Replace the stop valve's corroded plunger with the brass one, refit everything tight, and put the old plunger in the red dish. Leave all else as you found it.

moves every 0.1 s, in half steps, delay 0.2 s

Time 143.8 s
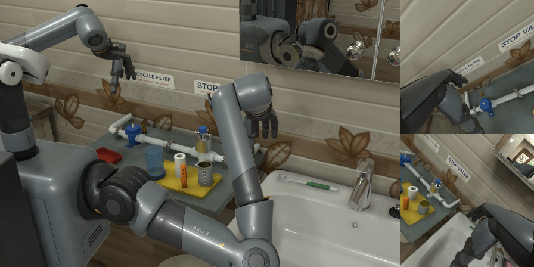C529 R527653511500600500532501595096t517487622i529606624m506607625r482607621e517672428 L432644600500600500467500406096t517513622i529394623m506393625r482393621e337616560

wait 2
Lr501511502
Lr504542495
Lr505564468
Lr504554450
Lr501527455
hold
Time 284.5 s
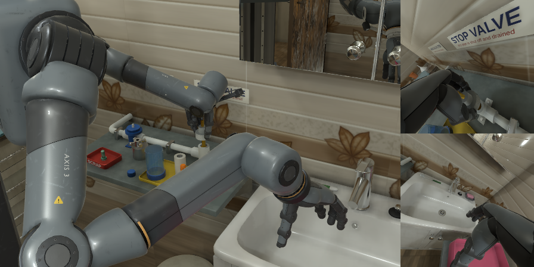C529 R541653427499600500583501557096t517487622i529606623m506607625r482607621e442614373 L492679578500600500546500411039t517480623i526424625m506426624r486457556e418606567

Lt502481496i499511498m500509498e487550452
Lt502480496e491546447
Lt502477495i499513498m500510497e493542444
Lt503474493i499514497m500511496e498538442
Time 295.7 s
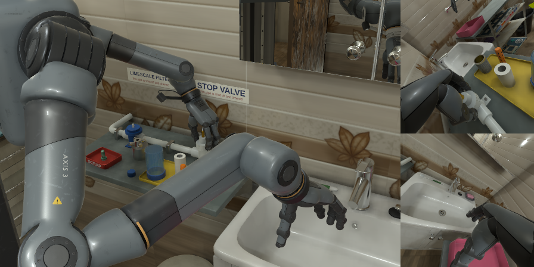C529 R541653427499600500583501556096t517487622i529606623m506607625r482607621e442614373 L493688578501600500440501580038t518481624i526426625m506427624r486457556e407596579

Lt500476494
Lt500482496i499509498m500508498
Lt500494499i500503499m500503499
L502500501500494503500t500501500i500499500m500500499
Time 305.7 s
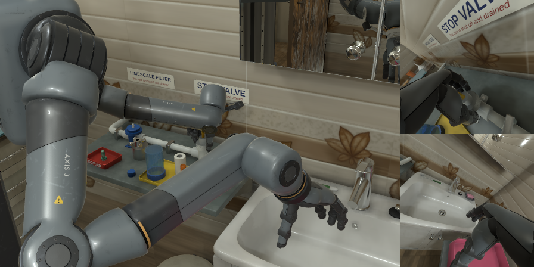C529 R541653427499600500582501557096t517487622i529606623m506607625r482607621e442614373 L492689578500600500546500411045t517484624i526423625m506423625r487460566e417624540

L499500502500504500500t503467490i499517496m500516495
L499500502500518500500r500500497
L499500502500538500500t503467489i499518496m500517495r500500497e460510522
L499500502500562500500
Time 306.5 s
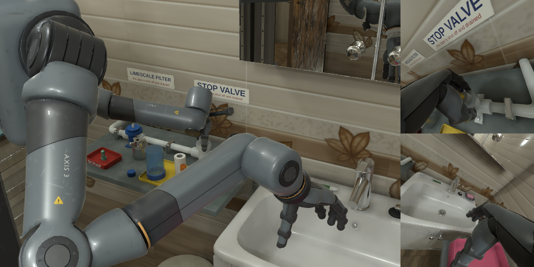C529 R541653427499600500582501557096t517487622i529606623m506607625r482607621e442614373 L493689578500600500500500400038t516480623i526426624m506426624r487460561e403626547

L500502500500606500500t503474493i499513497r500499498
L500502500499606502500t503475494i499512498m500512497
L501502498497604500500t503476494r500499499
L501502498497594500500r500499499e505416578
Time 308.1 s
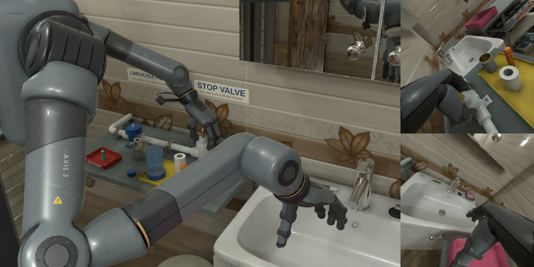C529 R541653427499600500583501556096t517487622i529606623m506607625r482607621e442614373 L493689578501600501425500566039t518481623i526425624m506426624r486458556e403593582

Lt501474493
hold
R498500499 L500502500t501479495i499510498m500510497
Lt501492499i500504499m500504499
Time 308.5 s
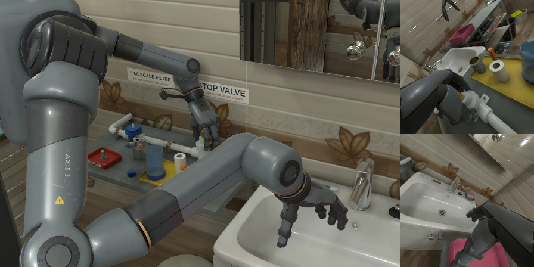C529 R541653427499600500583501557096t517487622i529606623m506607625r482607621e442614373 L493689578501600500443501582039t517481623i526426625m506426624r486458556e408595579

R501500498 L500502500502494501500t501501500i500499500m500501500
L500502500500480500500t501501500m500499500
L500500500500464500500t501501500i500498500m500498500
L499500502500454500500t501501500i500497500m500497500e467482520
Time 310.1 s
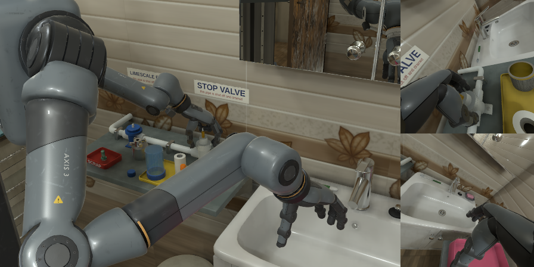C529 R541653427499600500583501557096t517487622i529606623m506607625r482607621e442614373 L493689577500600500403500478054t517489624i527417625m506418625r487460566e385609574

L500502503502392501500e556552422
L500502500502394501500
L500500500502394501500
L500500497502392501500e599506443
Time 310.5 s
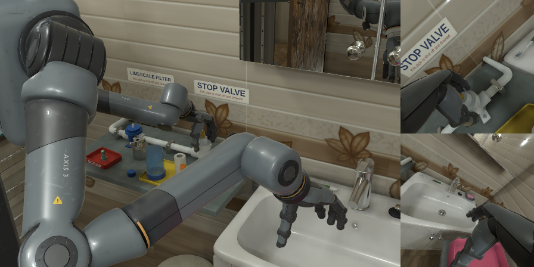C529 R541653427499600500583501557096t517487622i529606623m506607625r482607621e442614373 L492689578500600499449500414054t517488624i527418625m506418625r487460567e390624556

L501500498502392501500
L500500500502410501500e594478465
L500500497499454502500
L498500499499486502500
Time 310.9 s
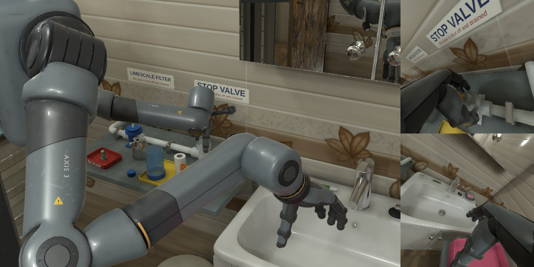C529 R541653427499600500583501556096t517487622i529606623m506607625r482607621e442614373 L492689578501600500527500404054t517488624i527418625m506418625r487460567e410626542

hold
hold
hold
L503500500500502500500t500498500i500502500m500502500
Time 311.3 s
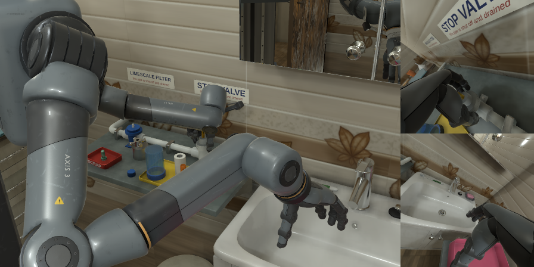C529 R541653427499600500583501556096t517487622i529606623m506607625r482607621e442614373 L492689578500600500547500412054t517488624i527418625m506418625r487460567e417624540

L503500500500504500500t500493500i499507500m500507500
Li499508500m500508500
L498500499500502500500t500491499i500504500m500504499r500500499
L498500499500504500500t500499500i500501500m500501500r500501500
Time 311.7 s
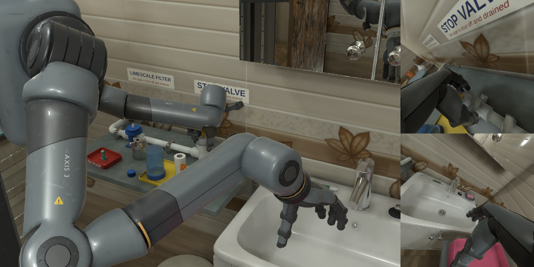C529 R541653427499600500583501557096t517487622i529606623m506607625r482607621e442614373 L493689578500600500545500411047t517485624i526421625m506422625r487460567e417624540

L500500500500508500500t500494499i500504499m500504499r500500499
L500500500500526500500t501482497i499511499m500511498r500500498
L500500500499548502500t502470492i499517497m500516496r500500497
L500500500500572500500t502468491i499517496m500516495r500500497
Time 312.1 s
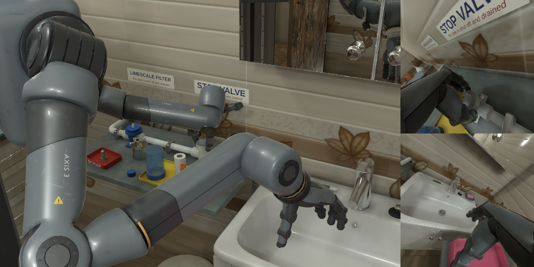C529 R541653427499600500583501557096t517487622i529606623m506607625r482607621e442614373 L493689578500600500540500408041t517482623i526424624m506425624r487460566e414625541

L500500500500592500500t503467490i499519496m500517495r500500497e411502552
L500500500500602500500r500500497
L500500500499604502500t504468490i499518496r500500497
L500502500499604502500t504470491i499516496m500515495r500500497e429464571
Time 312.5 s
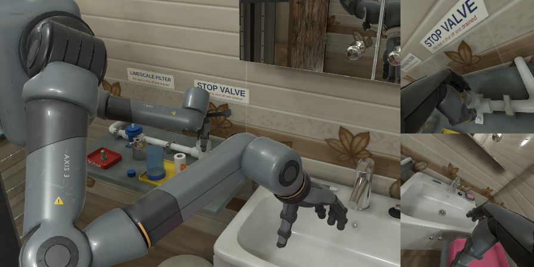C529 R541653427499600500582501557096t517487622i529606623m506607625r482607621e442614373 L493689578499600501492501400038t516481623i526426625m506427624r487460563e401626548

L500502500498604499500t503473493i499515497m500514496
L500502500497602500500t503476494i499513497m500512496r500499497
L501502498497600500500t503478495e494420582
L501502498497588500500t503480496i499512498m500511497
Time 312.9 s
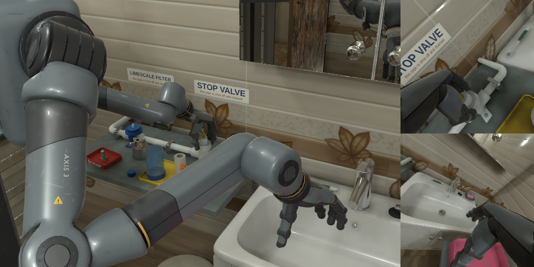C529 R541653427499600500582501557096t517487622i529606623m506607625r482607621e442614373 L493689578500600501423501437038t516481623i526426625m506427625r487460559e386619563

L501502498497574500500t503480496i499511498m500510497r500499499
L501500498499566502500
L500500500499556502500t503478495m500510497r500498499
L499500502500548500500t503476495i499512498m500511497e554438525
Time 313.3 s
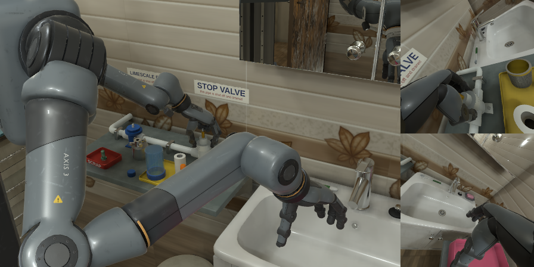C529 R541653427499600500582501557096t517487622i529606623m506607625r482607621e442614373 L493689578500600500400500500039t516482624i526426625m506427624r487459557e388601579

L499500504502544501500t503475494e544468509
L500500503500544503500t502473493i499513497m500512496e527502495
L502500501499552502500t501474493i499514497e518536481
R499498504 L499502502499568502500t500475494e528548471
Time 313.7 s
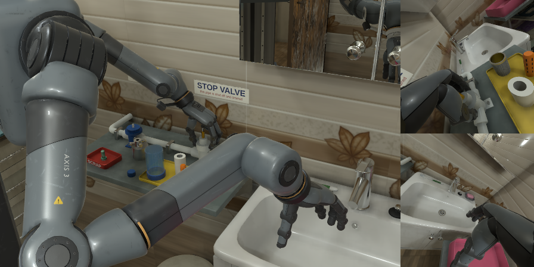C529 R541653427499600500583501556096t517487622i529606623m506607625r482607621e442614373 L493689578501600501407500538038t518481624i526426625m506427624r486457556e399588585

L499502502499578502500
R502502501 L498500499499554502500
hold
L500500500500504503500
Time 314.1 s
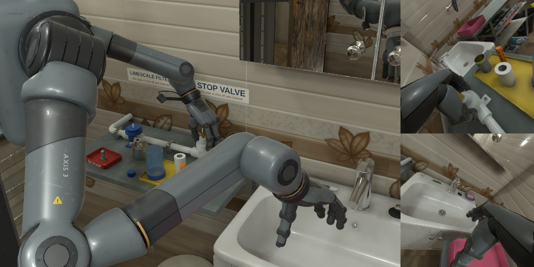C529 R541653427499600500583501556096t517487622i529606623m506607625r482607621e442614373 L493689578502600500440501580038t518481624i526426625m506427624r486457556e408596579

Lt501476494i499513497m500511497
R498498499
Lt501481496i499510498m500509498
L500500500500498500500t500493499i500504499m500504499
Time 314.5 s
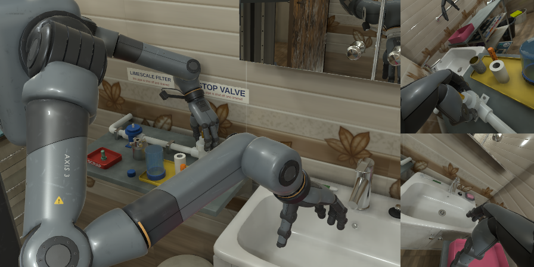C529 R541653427499600500582501557096t517487622i529606623m506607625r482607621e442614373 L493689578501600500443500582038t517481624i526426625m506427624r486457556e408596579

L500500500500494500500t500501500i500499500m500499500
L500500500500480500500t500501500
L500500500500464500500t500501500i500498500m500498500
L499502502500452500500t501501500i500497500m500498500
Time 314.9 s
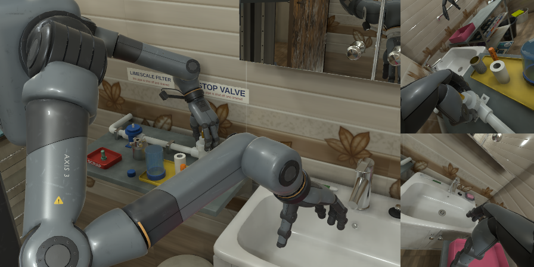C529 R541653427499600500582501557096t517487622i529606623m506607625r482607621e442614373 L493689578501600500441500581040t517483624i526425625m506427625r486457556e408596579

L499502502500446500500t501504500i501495500m500495500r500501501
L497500500500444500500t500506500i501493500m500492500r500501505
L498500499500444500500t500505500i500495500m500494500r500503506
L500500497500444497500t499502500i500498500r500502507e458520495
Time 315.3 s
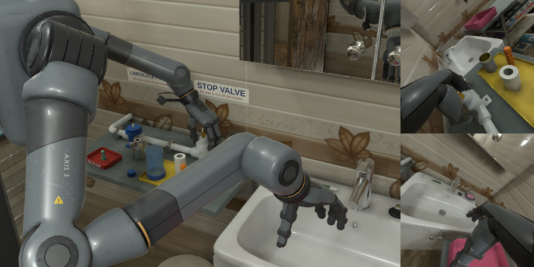C529 R541653427499600500582501557096t517487622i529606623m506607625r482607621e442614373 L493689578500600501418500557046t517485624i526422625m506423625r486457556e400594582

L499500494500444497500r500501505
L499500494498444499500r500500504
L501500498500436500500
L502502501501420498500r500500502
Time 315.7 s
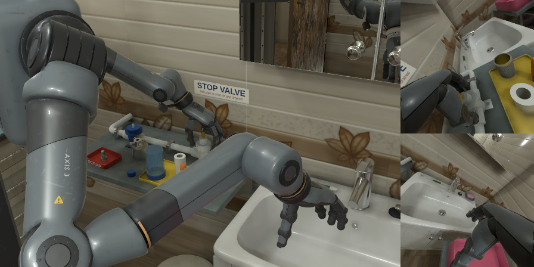C529 R541653427499600500582501557096t517487622i529606623m506607625r482607621e442614373 L493689577500600500401500513055t517489624i527417625m506418625r487460564e389601580

L500502503501406498500
L498502503503398500500e505584410
L498502503502394501500
L499502502502392501500
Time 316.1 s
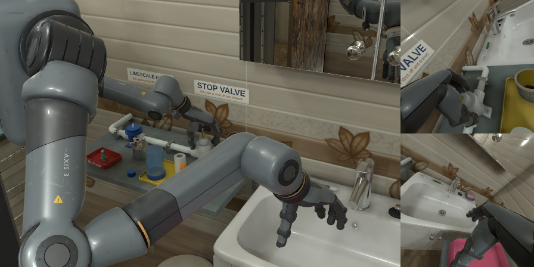C529 R541653427499600500583501557096t517487622i529606623m506607625r482607621e442614373 L493689577500600499408500461055t516489624i527418625m506418625r487460567e384616567

L499502502502392501500e575534424
L499502502502392501500
L498502499502392501500e600500451
L497502498500392503500e606482466
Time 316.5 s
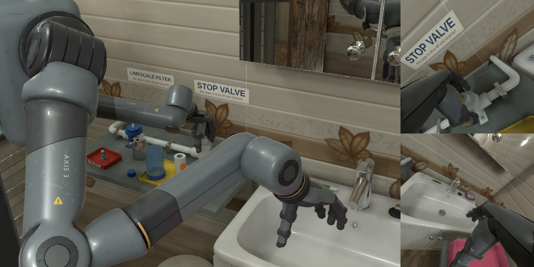C529 R541653427499600500583501557096t517487622i529606623m506607625r482607621e442614373 L493689578501600500474500403055t516489624i527418625m506418625r487459567e399628546

L497500500500406503500
L498500499499448502500
L497500498499484502500
L496500499
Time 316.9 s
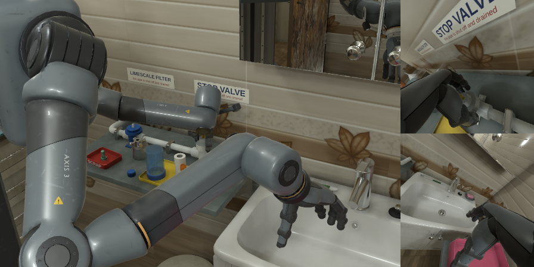C529 R541653427499600500583501556096t517487622i529606623m506607625r482607621e442614373 L493689578501600500540500408055t516489624i527418625m506418625r487459567e415625540

hold
Lt500496500i500504500m500504500
Lt500491500i499509500m500510500
L501500498500502500500t500498500i500501500m500501500
